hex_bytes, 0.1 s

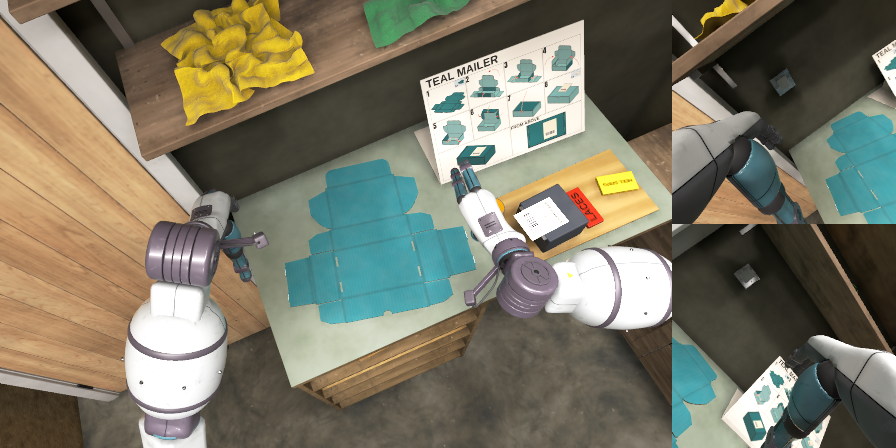R 152 947 480, 6 75 66, -39 -59 71, 119, tips 21 -14 152, 30 130 154, 6 130 154. L -306 803 363, 0 100 0, 29 0 -96, 119, tips 22 14 152, 30 -130 154, 6 -130 154. Base. Camera 1200, -13 90 42, 99 15 0

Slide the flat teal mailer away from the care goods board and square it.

8187AD80E8A18518B1000800800800800800800800800800800800800800800800000800800800800800800800800800800800800
